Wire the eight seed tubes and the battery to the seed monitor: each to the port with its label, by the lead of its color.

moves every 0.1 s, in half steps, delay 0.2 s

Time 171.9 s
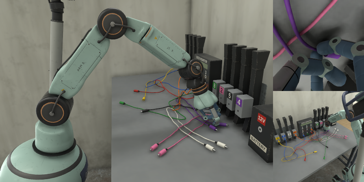C519 R571611448533593488588464468013t500528602i508501635m494500634e478507446

hold
hold
hold
hold
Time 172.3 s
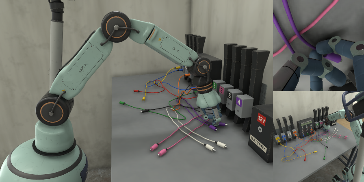C519 R571611449527596490590472468013t500528602i509500635m495498634e479508446

R490492500
R482478498
R478464498
R480456498
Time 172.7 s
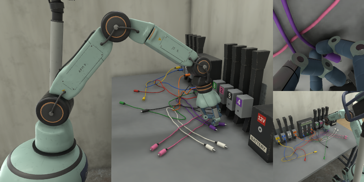C519 R570609449526596490590472468013t500528602i509499635m495497634e477506445

R486458500
R494462500
R498476500
hold
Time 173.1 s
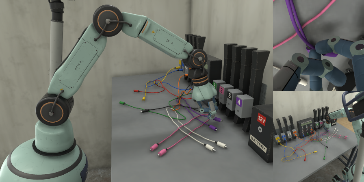C519 R566601448527596491590472468013t500528602i509499635m495497634e472502445

hold
hold
hold
hold
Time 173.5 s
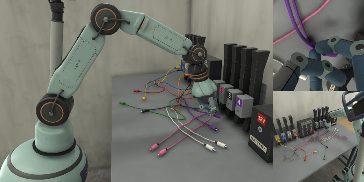C519 R566599448526596491590472468013t500528602i509499635m495497634e471502445

hold
hold
hold
hold
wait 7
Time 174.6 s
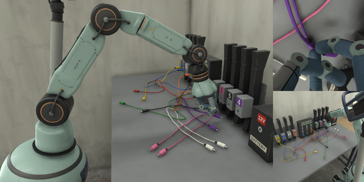C519 R566599448526596491590472468013t500528602i509499635m495497634e471502445

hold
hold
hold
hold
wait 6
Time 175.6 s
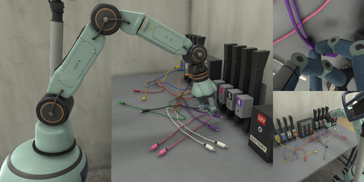C519 R566599448526596491590472468013t500528602i509499635m495497634e471502445

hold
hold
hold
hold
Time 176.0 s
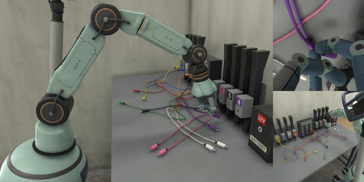C519 R566599448526596491590472468013t500528602i508499635m495497635e471502445

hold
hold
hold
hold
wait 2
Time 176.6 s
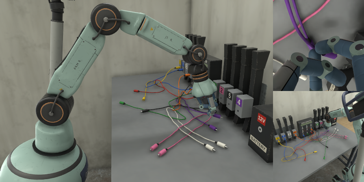C519 R566599448526596491590472468013t500528602i508499635m495497635e471502445

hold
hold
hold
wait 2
R476486502500496500500
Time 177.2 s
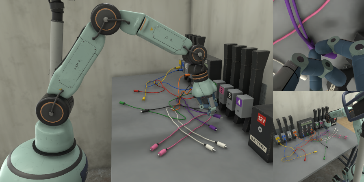C519 R566599448526596491590472468013t500528602i508499635m495497635e471502445

R454470507500490500500
R452452525500474500500
R463442545500458498500
R477444570500450498500
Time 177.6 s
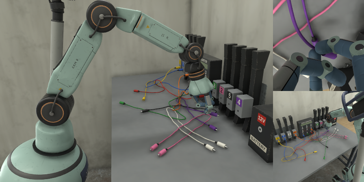C519 R559594449527596492592472473013t500528602i508499635m495497634e463497444

R483450586500446498500
R486466598500446500500
R488480602500446498500
R486494604500444498500
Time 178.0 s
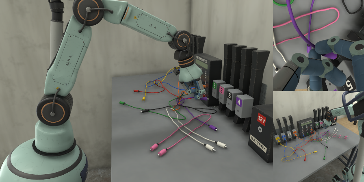C519 R554583465530595503595470510013t500528602i508499635m495497634e456493446

R484500606502444498500
R486500604502444498500
R488500604502444500500
R486502604504446500500
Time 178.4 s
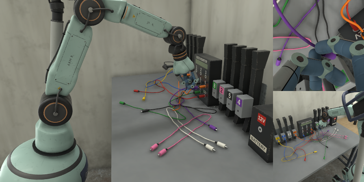C519 R551581489528595515582468547013t500528602i508499635m495497635e457494450

R486502600504448498500
R488502594504450498500
R491502588502458500500
R489500592502476500500
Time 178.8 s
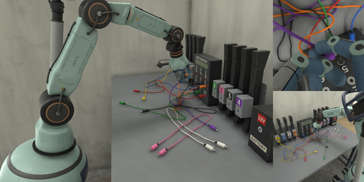C519 R547581511520594526557467576013t500528602i508499635m495497635e462498456

R486500596
R487500590
R489502580
R493500562
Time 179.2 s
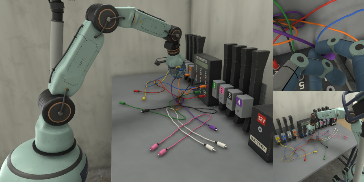C519 R544581531516594530544466583013t500528602i508499635m495497635e466503465

R495500546
R502504520500514500500
R508506496498528502500
R510508484498532502500
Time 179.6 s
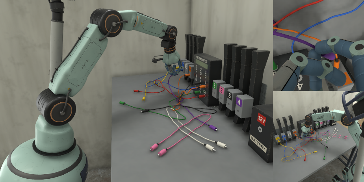C519 R543582544517594529546466582013t500528602i508499635m495497635e468506470

R512508482498534502500
R512508484496534502500
R512508484496534504500
R514508484496534504500
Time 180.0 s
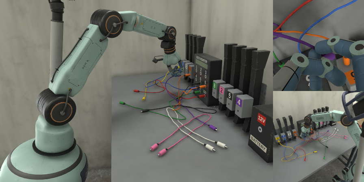C519 R546584540522595522567469567013t500528602i508499635m495497635e468506471

R514508484498534504500
R514508484498534504500
R514508486498534504500
R514508486498534504500
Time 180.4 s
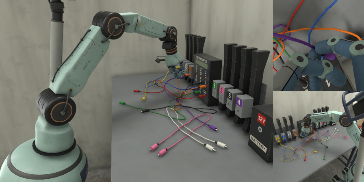C519 R548585537523596515582473551013t500528602i508499635m495497635e470508472

R516508486498534504500
R516508486498534504500
R518508488498532504500
R522508492498526504500
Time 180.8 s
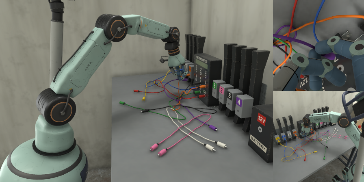C519 R552587534522597507593477529013t500528602i508499635m495497635e473512474

R524506496500518502500
R516504498m515497490
R504502498500502500500m516496490
Rm516495489
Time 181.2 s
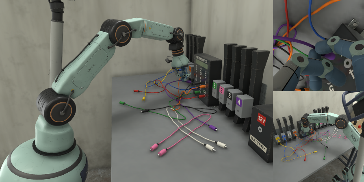C519 R557589532521598503597479512013t500528602i508499635m495497635e476516477

Rm516495489
Rm516495489
Rm516495489
R500498500500494494500
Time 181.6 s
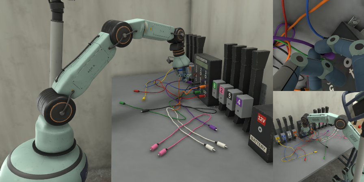C519 R556589532521598503597479512014t500528602i509497635m496495635e476516477

R500498498500486486500
R500498498502480482500
R502498498502478482500
R502498496502478482500
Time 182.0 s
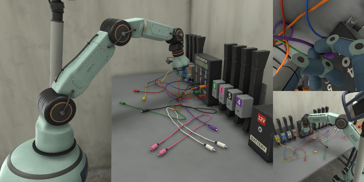C519 R557589532527596505594473518014t500528602i510497635m497494635e473512474

R502498496502478480500
R500498496502478480500
R500498496502480482500
R500498498500484486500
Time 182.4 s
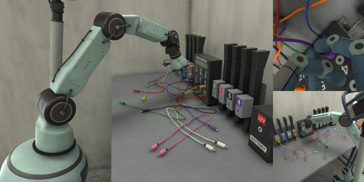C519 R557588531539591512585459533015t500528602i510496635m497494635e468506470

hold
R500500500
hold
hold
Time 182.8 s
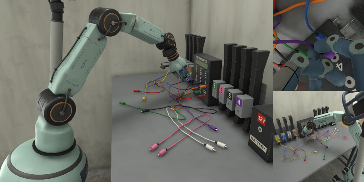C519 R557588531545588516578452540014t500528602i510496635m497494635e467504468

R504502498502500498500
R508502496
R508502496500498498500
R508502498
R510500500
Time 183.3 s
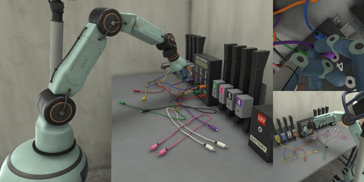C519 R559588530546587517578451540015t500528602i510496635m497494635e467504468

R512500502
R512500502
R510500500
R508500500
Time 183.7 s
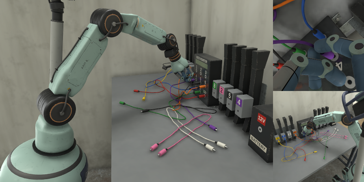C519 R561588531546587517577451541015t500528602i510496635m497494635e468506468

R506500500
hold
hold
Rm516497489
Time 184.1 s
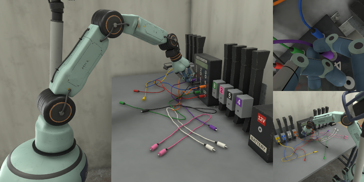C519 R562588531546587517577451541016t500528602i510495634m497492634e469506469

R504500500500500498500m516496488
R506498500502500486500m517495488
R510496502502500474500
R512494504502500480500m516496489
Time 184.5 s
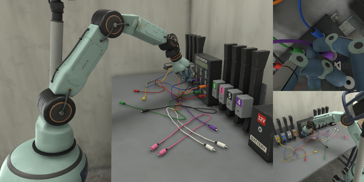C519 R562588531550585517575448540018t500528602i511493634m498491634e468505468

R516496504
R522500502
R524500502
R526496502
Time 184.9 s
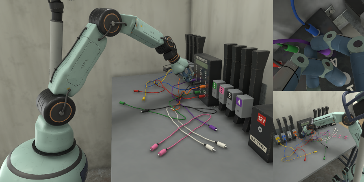C519 R564588531556581518571442540024t500528602i513489632m500486632e468505468

R530496502m514501491
R534496503m515501490
R534500501m515500490
R534500501
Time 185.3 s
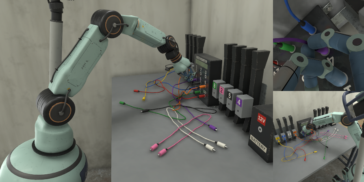C519 R566587532556581518571442540028t500528602i514485630m500483630e469506469

hold
hold
hold
R524506500
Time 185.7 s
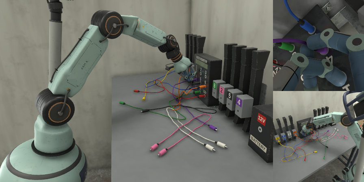C519 R566587532555581518571442540029t500528602i514485630m500482629e470507469

R512506498
R500508498
R490508498
R490506498m516498488
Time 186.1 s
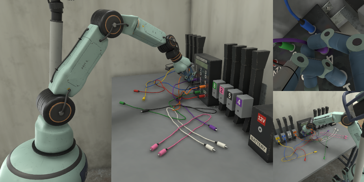C519 R566587531556581518571442540027t500528602i514486631m501484631e468506468

Ri479508491m517495485
Ri479507489m519493483
Ri478507489
Rt500491512i489507496m509502492
Rt500465528i502517498m484522498
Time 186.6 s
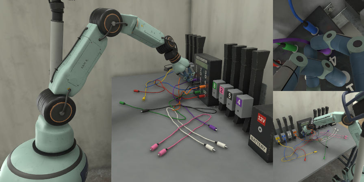C519 R565587531557580518570441540023t500528602i513490634m500487633e467505468

Rt500450527i511524496m471531495
Rt500459518i514524497m471530493
R502498500t500472508i513520500m489512498
R498488500t500485502i502505502m500500503
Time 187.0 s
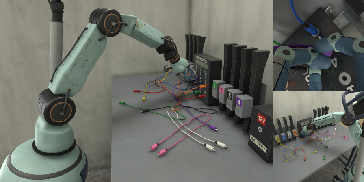C519 R564587531557580518570441540016t500491629i517505630m482509631e467505468

R498472500t500493501i497498503m504497506
R496464500t500501499m505496504
R494462500t500505499m503498501
R494468500
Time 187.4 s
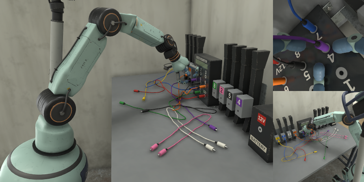C519 R564584531557580518570441540039t500471633i523514632m477514632e466503467

R496478500t500502500
R498490500i500499500
hold
hold
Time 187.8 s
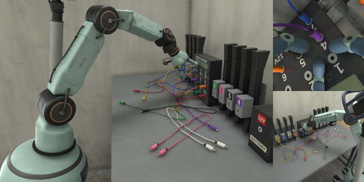C519 R563578531557580518570441540033t500476632i521513633m480512633e464502466

Rt500503503
Rt500518506
Rt500524498
Rt500530485
Rt500531475
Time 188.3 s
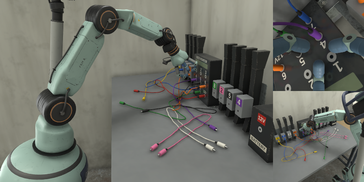C519 R563578531557580518570441540022t500491637i521512632m480512633e464502466

Rt500527473
Rt500518480
hold
hold
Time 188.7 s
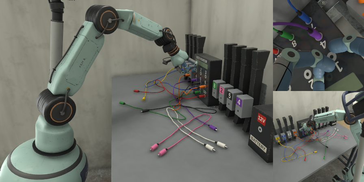C519 R563578531557580518570441540032t500523610i521512632m480512633e464502466

R470496490500502500500
R442494479500506500500
R437492465502522502500
R445496451500540504500
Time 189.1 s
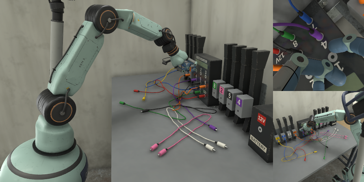C519 R559577530557580518571441539035t500529603i521512632m480512633e460498463

R455500435500550506500
R459500423502556508500
R461500415502562508500
R463502411502564506500
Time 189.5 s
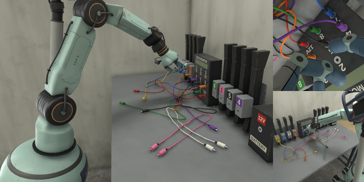C519 R547577517557582501581443515035t500529602i521512632m480512633e453494459

R466504407502564506500
R466502407504562506500
R466502407504564506500
R466502405504564506500
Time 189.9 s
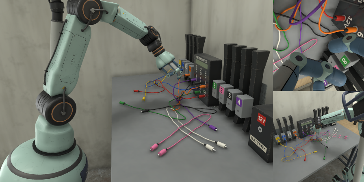C519 R539577497549585478581447476035t500529603i521512632m480512633e450491455

R466502407506564506500
R466502405506564506500
R466502405506564504500
R468504407506562502500
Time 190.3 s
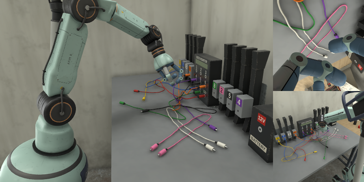C519 R530578473528588462559453435035t500529602i521512632m480512633e448490450

R468502405506564502500
R466502403506564502500
R466502405506562500500
R466504405506562498500
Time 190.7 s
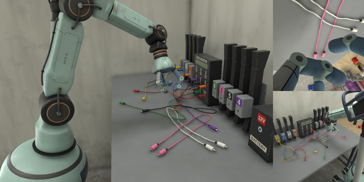C519 R524578456511590458528457414035t500529603i521512632m480512633e445488446

R466510407506562498500
R468520407504562498500
R471536416504560498500
R473550426504558496500
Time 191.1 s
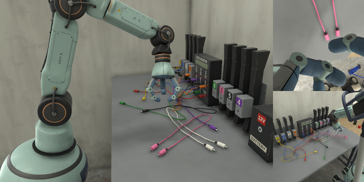C519 R516580435492592462485461409035t500529602i521512632m480512633e443488442

R479556440504552496500
R483560454502546496500
R489552468500532498500
R492542480500518498500
